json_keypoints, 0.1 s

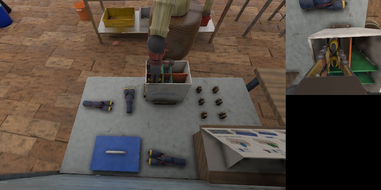R 501 0 160, 0 1 -100, -96 -28 -1, 15. Base. Camera 951 101 821, -44 -18 -88, -32 95 -4
{"arm": {"points": [499.9, -1.6, 279.6, 517.5, 4.8, 159.7, 483.5, -5.1, 159.5]}, "base": [0.0, 0.0, 0.000]}

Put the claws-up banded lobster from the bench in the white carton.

{"arm": {"points": [498.8, -1.9, 268.1, 513.3, 3.6, 148.2, 485.6, -4.4, 148.0]}}
